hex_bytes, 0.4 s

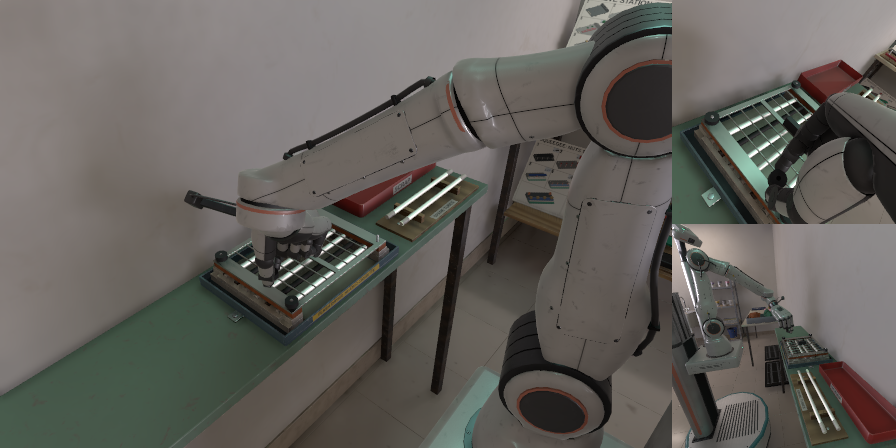R -122 595 694, -20 98 6, 26 -1 96, 7, tips 21 45 176, 23 84 177, 9 63 89, -14 60 80, -31 60 72. Base. Camera 1570, -1 58 81, 100 2 0

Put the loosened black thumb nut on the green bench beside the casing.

9F151C90F7ED7E7847FFF80F8037FF8008008008008008008048157F8800800800800800800
